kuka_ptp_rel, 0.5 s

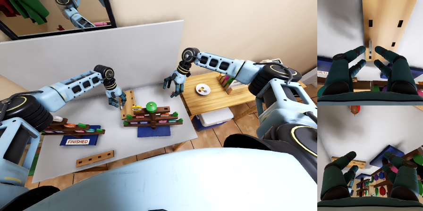R joints 70 50 -82 87 -78 75 13, 484 -181 150, -14 40 -91, -94 -33 0, 60, tips 19 -38 131, 19 38 131, -19 38 131, -19 -38 131. L joints 74 23 -96 64 -91 80 -47, 519 141 80, -18 -1 -98, 4 -100 0, 19, tips 19 18 131, 19 -17 131, -19 -18 131, -19 18 131. Torso joints 777. Base. Head -14 60. Camera 120 -17 660, 48 -12 -87, -24 -97 0

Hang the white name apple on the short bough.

R: PTP_REL {A1 0.05, A2 -0.18, A3 0.01, A4 -0.16, A5 0.00, A6 0.05, A7 0.04}
R: GRIP(60.5)
L: PTP_REL {A1 -0.15, A2 -0.27, A3 -0.02, A4 -0.46, A5 -0.03, A6 -0.12, A7 -0.18}
L: GRIP(19.5)
